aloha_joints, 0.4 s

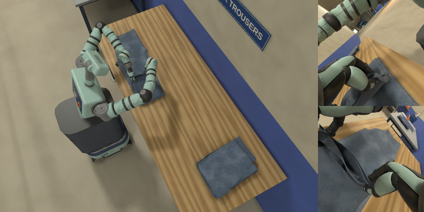R joints 122 43 -91 82 -78 73 127, 562 4 95, 0 -22 -97, 0 97 -22, 1, tips 12 32 104, 18 46 105, 3 45 105. L joints 126 67 -100 127 -65 26 151, 417 4 95, 0 -20 -98, 0 98 -20, 2, tips 13 -34 102, 17 -48 104, 3 -49 104. Torso joints 111. Base. Camera 188 -1034 1710, 18 41 -90, 90 -44 -3
[2.191, 1.167, -1.749, 2.219, -1.133, 0.452, 2.629, 0.03, 0.013, -0.034, 0.102, 0.017, -0.048, 0.104, 0.003, -0.049, 0.104, 2.131, 0.756, -1.590, 1.430, -1.356, 1.267, 2.225, 0.02, 0.012, 0.032, 0.104, 0.018, 0.046, 0.105, 0.003, 0.045, 0.105, 0.111, 0.000, 0.000, 0.000]

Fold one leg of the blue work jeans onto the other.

[1.943, 1.265, -1.639, 2.259, -1.044, 0.363, 2.418, 0.00, 0.014, -0.040, 0.100, 0.017, -0.042, 0.102, 0.003, -0.047, 0.103, 2.175, 0.608, -1.675, 1.322, -1.412, 1.347, 2.240, 0.00, 0.014, 0.043, 0.100, 0.017, 0.037, 0.101, 0.004, 0.042, 0.103, 0.111, 0.000, 0.000, 0.000]
